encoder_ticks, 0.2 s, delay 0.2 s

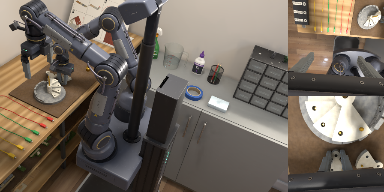R joints -40 38 -31 102 -1 49 -87, 452 -108 883, 0 0 -100, 98 19 0, 22. L joints -111 22 -114 75 0 113 -5, 303 218 1246, 0 0 -100, 0 -100 0, 110. Torso joints 463. Base. Camera -359 936 1983, 24 -71 -66, -89 -43 14
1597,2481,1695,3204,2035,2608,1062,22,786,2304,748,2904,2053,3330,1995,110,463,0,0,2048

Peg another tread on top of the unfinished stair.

1569,2428,1686,3171,2015,2695,1006,0,787,2304,749,2903,2053,3331,1996,110,463,0,0,2048
